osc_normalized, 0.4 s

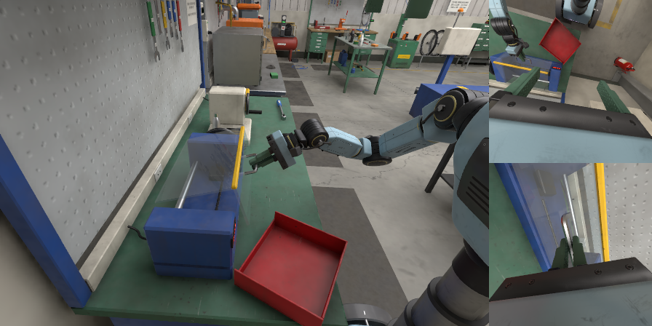R 514 -317 226, 86 15 -49, 50 0 87, 10. L 357 -19 670, 0 0 -100, 0 100 0, 110. Camera 519 354 673, 3 -83 -55, -100 -6 2

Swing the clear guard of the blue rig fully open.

[0.174, 0.005, 0.538, 0.004, 0.058, -0.001, 0.87, 0.000, 0.000, 0.000, 0.000, 0.000, 0.000, -1.00]
